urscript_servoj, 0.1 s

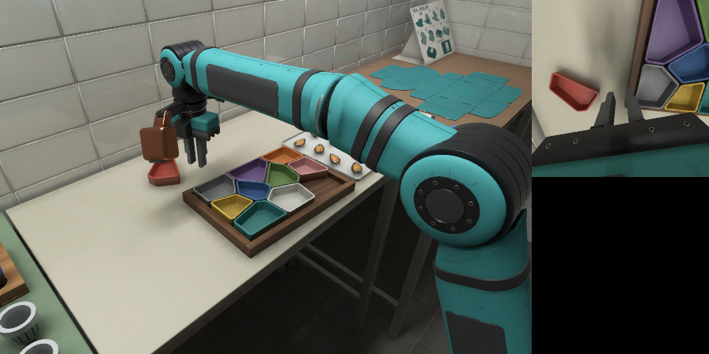R joints -9 18 75 0 87 -107, 829 119 82, 0 0 -100, -90 -43 0, 20. Camera 146 433 539, 66 -50 -57, -60 -80 0
servoj([-0.1527, 0.3093, 1.3119, 0.0043, 1.5140, -1.8651])
rq_move(210)

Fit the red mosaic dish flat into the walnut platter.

servoj([-0.1552, 0.3995, 1.1806, 0.0045, 1.5580, -2.3162])
